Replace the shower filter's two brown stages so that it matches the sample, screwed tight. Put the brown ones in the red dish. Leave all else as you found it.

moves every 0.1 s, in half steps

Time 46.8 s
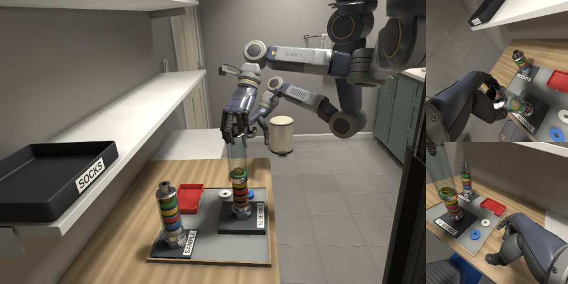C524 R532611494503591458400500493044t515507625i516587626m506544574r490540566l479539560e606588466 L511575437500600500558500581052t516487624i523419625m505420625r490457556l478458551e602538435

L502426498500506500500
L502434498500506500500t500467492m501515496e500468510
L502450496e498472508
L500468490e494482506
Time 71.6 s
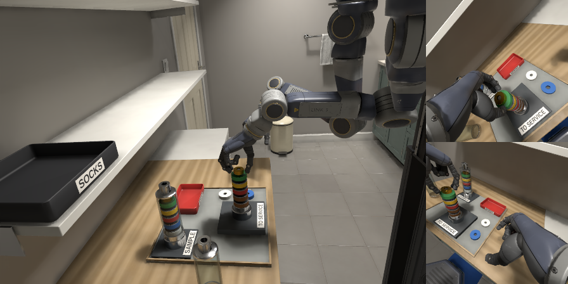C524 R532611494503591458400500493044t515507625i516587626m506544574r490540566l479539560e606587466 L511605436500600499591500458039t515480624i524426625m507426625r490460566l479461559e612561418

L502498500502600500500
L504500500500606500500e408550470
L504502498500610498500
L504502498500610498500e390510500
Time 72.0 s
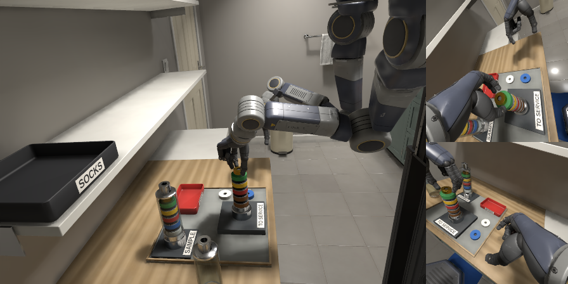C524 R532611494503591458400500493044t515507625i516587626m506544574r490540566l479539560e606587466 L511605437499600499532499405039t515480624i524426625m507426625r490460566l479461559e593572411

L504502496500610498500
L502500498500608498500t500498500i500502500m500502500e394482506
L502500494500576498500t500490500i500510500m500510500
L502498496502530498500t500493499i500503499m499503499r500500499
